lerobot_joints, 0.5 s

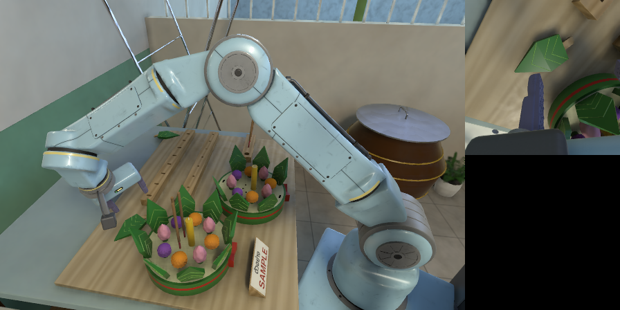R joints -16 43 22 82 -56 77 43, 595 234 97, 10 -27 -96, -27 -93 23, 66. Torso joints 441. Base. Camera 121 448 547, 47 -68 -56, -82 -57 1
{"j1.pos": -16.2, "j2.pos": 43.4, "j3.pos": 21.6, "j4.pos": 81.8, "j5.pos": -56.0, "j6.pos": 77.1, "j7.pos": 43.0, "grip.pos": 92, "t1.pos": 440.6, "forward.pos": 0.0, "left.pos": 0.0, "turn_left.pos": 0.0}

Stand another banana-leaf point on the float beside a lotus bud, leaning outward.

{"j1.pos": -21.9, "j2.pos": 46.5, "j3.pos": 20.0, "j4.pos": 78.3, "j5.pos": -66.0, "j6.pos": 90.7, "j7.pos": 15.3, "grip.pos": 87, "t1.pos": 440.5, "forward.pos": 0.0, "left.pos": 0.0, "turn_left.pos": 0.0}
